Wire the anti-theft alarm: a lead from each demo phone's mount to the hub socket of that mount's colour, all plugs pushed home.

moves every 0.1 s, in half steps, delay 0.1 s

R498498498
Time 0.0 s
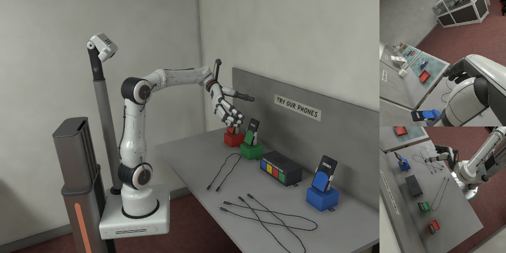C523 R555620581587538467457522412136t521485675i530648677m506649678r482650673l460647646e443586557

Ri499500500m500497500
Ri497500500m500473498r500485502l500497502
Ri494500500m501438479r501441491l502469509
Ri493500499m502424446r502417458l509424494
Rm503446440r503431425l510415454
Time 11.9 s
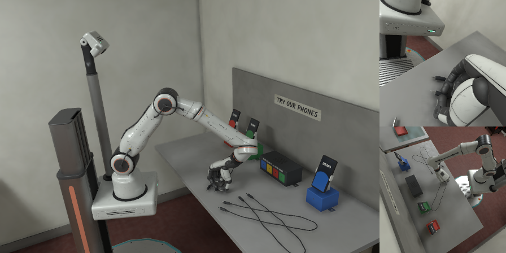C523 R523725581490599487431502572000t526554654i526579655m509561597r486557587l470557578e470604573

Rt500507497i502492497m500500496r500501496l500501497
R498500500m500500496r500501496l500501497
Rt500508496i502491496m500500496r499501496l500501497
Rt500510495i501490494m500501497
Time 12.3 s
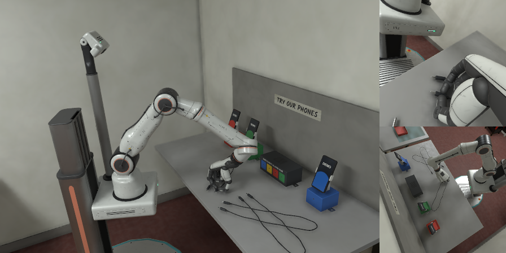C523 R523725581490599487431502572000t526553654i527579656m509561592r486558582l469558574e470604573

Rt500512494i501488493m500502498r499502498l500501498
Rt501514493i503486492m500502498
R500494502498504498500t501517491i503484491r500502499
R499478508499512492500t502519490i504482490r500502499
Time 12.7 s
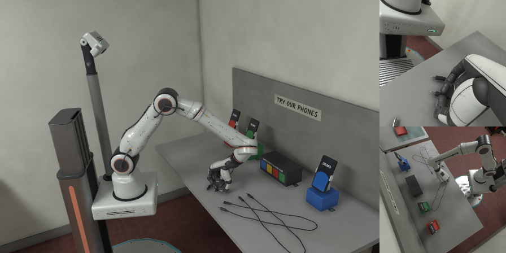C523 R523725581490599487432503573000t526553654i529578656m509564589r486560580l469559572e470604573

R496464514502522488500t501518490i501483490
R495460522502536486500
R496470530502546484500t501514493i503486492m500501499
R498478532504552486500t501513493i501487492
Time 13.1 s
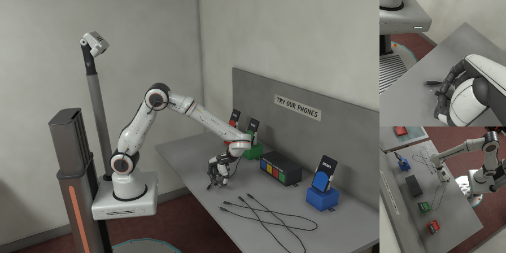C523 R523718586497599489453508588000t525553654i528578656m509564589r486561579l469559572e458596573

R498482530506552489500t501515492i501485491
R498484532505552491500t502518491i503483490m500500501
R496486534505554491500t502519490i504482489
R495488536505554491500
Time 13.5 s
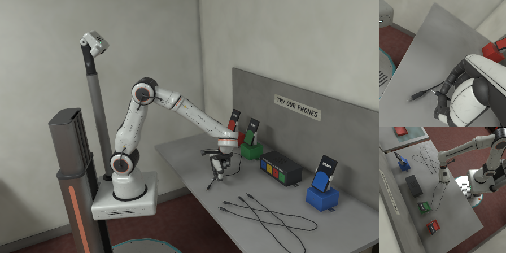C523 R523715593501600492492508599000t525554654i526578656m509565589r486561579l469559572e445590574

R495490536507552491500
R497490542507552491500
R496490548507552493500
R495490554507552493500
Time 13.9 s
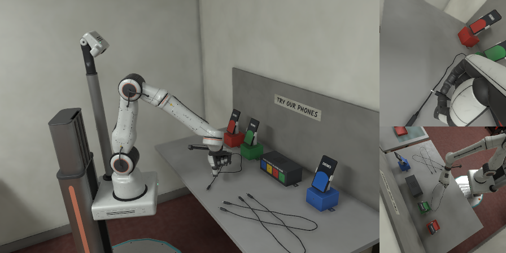C523 R523713602503600496532503595000t525554654i526578656m509564589r486561579l469559572e432586576

R496490558509552493500
R496490564511552493500
R495492570511552493500
R494492578511552493500
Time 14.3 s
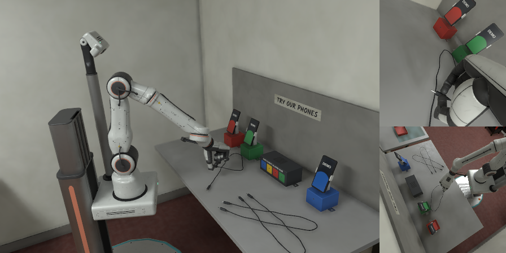C523 R522711616506600500567496574000t525554654i526578656m509565589r486561579l469559572e419584578

R495492582513550494500
R497492586515550496500
R495494588514550498500
R495494588514548500500
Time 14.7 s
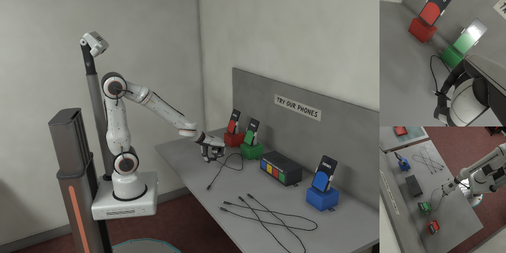C523 R521711634510599507589488543000t525554654i526578656m509565589r486561579l469559572e416584578

R495494588514548500500
R499492587512548498500
R499494585512550498500
R498498578512552500500
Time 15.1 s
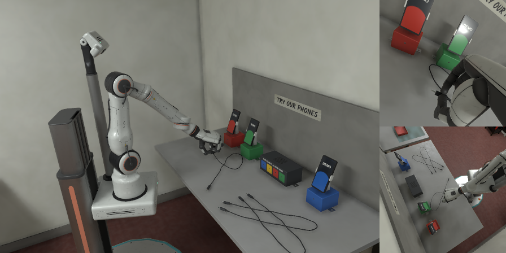C523 R521710653514598512599486505000t525554654i526578656m509565589r486561579l469559572e422585585

R499500572510552499500
R499502566510552499500
R500502559510550499500
R501502553510550497500
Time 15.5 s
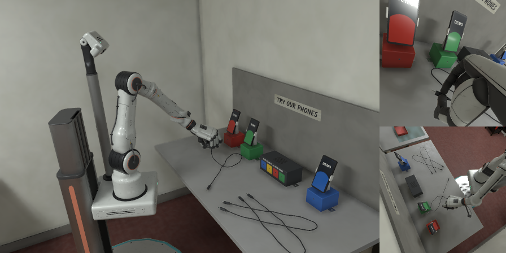C523 R520710668519597514593486465000t525554654i526578656m509565589r486561579l469559572e430588600

R502502547510550497500
R504504543512550500500
R505504541512550500500
R505504541512550500500
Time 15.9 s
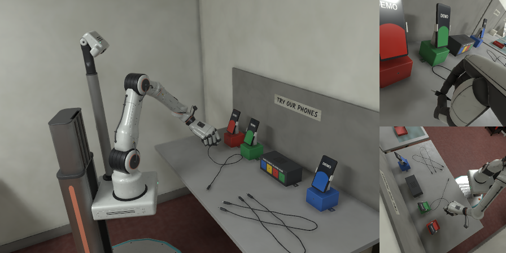C523 R521711679526596513572490431000t525554654i526578656m509565589r486561579l469559572e435595615

R507506539512550500500
R509508538512548500500
R512512534512542500500
R516514528510532499500
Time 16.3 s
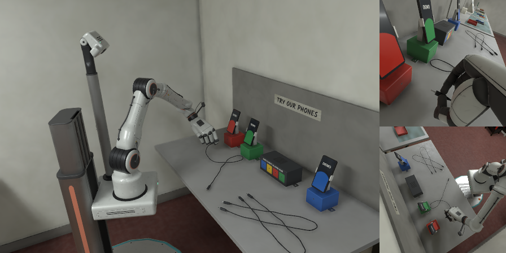C523 R523713687531594511542497409000t525554654i526578656m509564589r486561579l469559572e442605628

R516512518506520499500
R509506509504508501500
hold
Rt502517491
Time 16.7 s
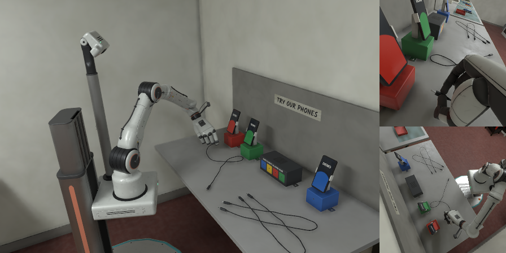C523 R525716690532594511533499406000t525554654i526578656m509565589r486561579l469559572e444609632

Rt501513494i503486492m500500499r500501499
Rt501509496i502490495m500500498r499502498l500501499
Rt501507497i502492496r499501499
R498496498i501492495m500499500
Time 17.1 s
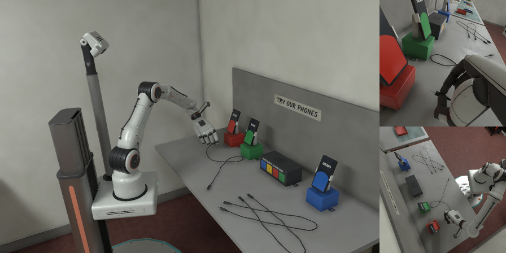C523 R525715690532594511534500406000t525553654i526578657m509565587r485562578l468560571e444609632

Rm500500501l501499501
hold
hold
R500502498499500504500
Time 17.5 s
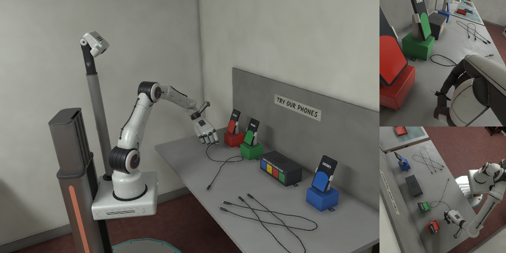C523 R525715690532594511534500406000t525553654i526578656m509564588r485562579l469560572e444609631

R500508498499500508500
R500514498498500514500
R500516498497500520500
R503518496495500520500
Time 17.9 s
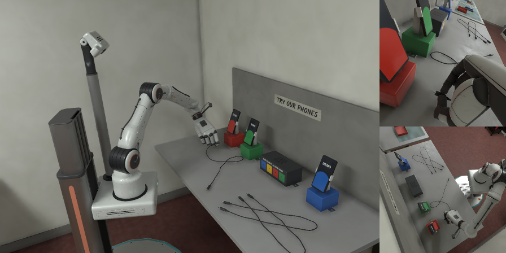C523 R525718690522597509534501406000t525553654i526578656m509564588r485562579l469560572e447612633

R502520498498500518500
R498522498499500510500t500508496i502491494m500500501
R500518498t500510496i502489494
R498516498t500511496i502488494
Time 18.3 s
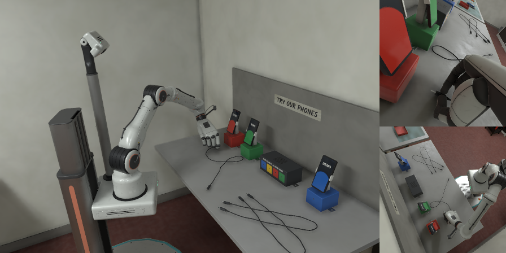C523 R525723690514599507533502406000t525553654i526578656m509564589r485562579l469560572e450615635

R498510498
hold
R498500498t501512495i503487493
Rt501514493i503485491
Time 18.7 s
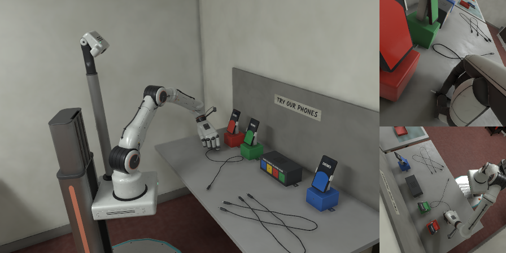C523 R525725690515599508534502406000t525554654i526578657m509564589r485562579l469560572e450616635

Rt502516492i504483490
Rt501513494i502486492
Rt500504498i501495498
R498498498t500499500i501500500l500500501
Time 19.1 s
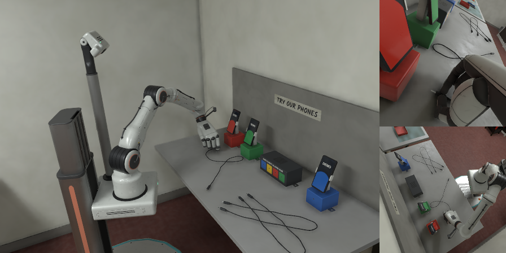C523 R525725690515599508534502406000t525554654i526578657m509564589r485562579l469560572e450616635

R498496498t500498500i500501500l500500501
Rt500498500i500502500l501500500
R500494498t500498500i500503500l501500500
R500488498t500495500i500507500m500499502r500499502l501499501
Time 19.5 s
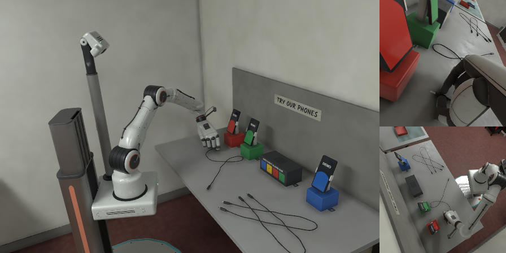C523 R525724690514599508533502406001t525551655i526581657m509564589r485562579l468560572e450615635

R498480498t500492500i499509500m500499508l500500504
R498476500t500494500m500499508r501497508l501498506
R498484500m500500509r500498505l502497508
Rm500499508r500498509l502497506
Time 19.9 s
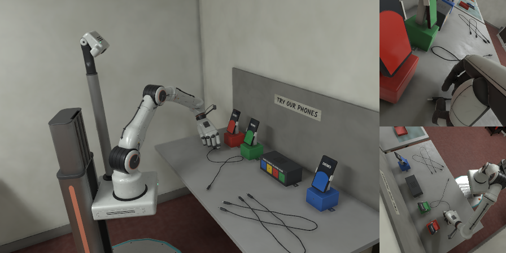C523 R525720690514599508534503406011t525544654i525589657m509563598r486559586l469557578e450614634

Rm500499507r500499507l500500502
Rr500499506l500500503
hold
Rl501499503
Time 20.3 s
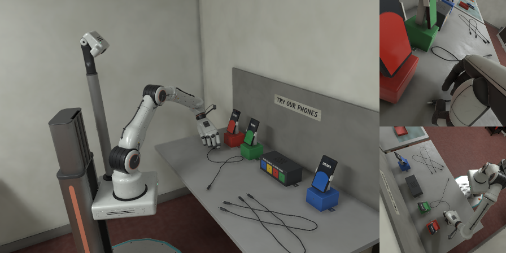C523 R524721690514599508533502406011t525543655i525590657m509562605r486557593l469556583e450614634

hold
hold
hold
hold
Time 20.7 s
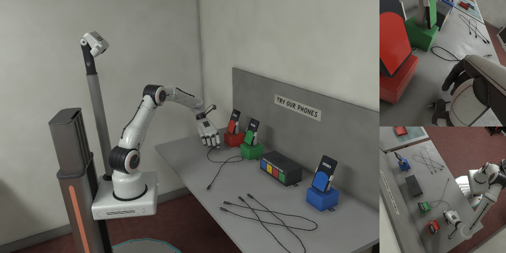C523 R524721690514599508533502406011t525543655i525590657m509562605r486557593l469555584e450614634

hold
hold
hold
hold
